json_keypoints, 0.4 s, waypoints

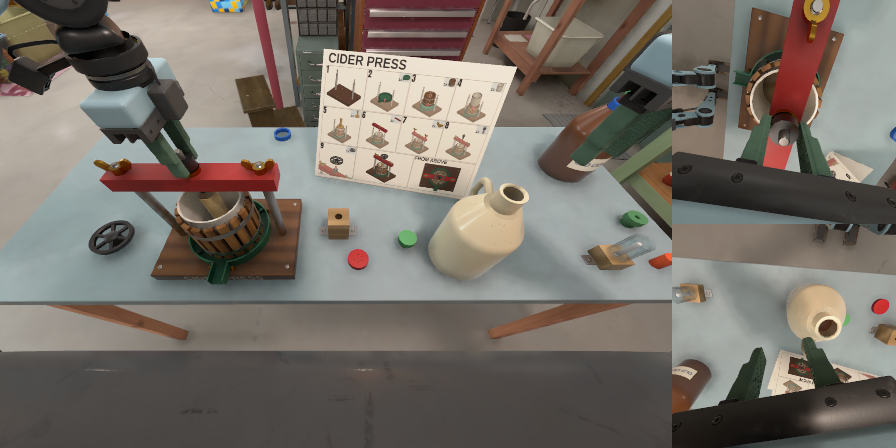R 452 -347 1050, 0 0 -100, -30 95 0, 46. L 488 240 1000, 0 0 -100, 100 1 0, 31. Base. Head 0 56. Camera 201 0 1249, 56 0 -83, 0 -100 0
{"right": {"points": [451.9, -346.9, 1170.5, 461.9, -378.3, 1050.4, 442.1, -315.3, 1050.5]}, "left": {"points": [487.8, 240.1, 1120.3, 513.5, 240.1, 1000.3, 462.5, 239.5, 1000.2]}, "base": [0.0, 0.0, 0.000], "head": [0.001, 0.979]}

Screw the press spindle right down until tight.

{"right": {"points": [452.4, -347.3, 1170.3, 462.4, -379.0, 1050.3, 442.3, -315.2, 1050.4]}, "left": {"points": [488.0, 240.5, 1121.3, 494.9, 231.9, 1001.4, 482.9, 247.9, 1001.2]}, "base": [0.0, -0.2, -0.001], "head": [-0.001, 0.979]}
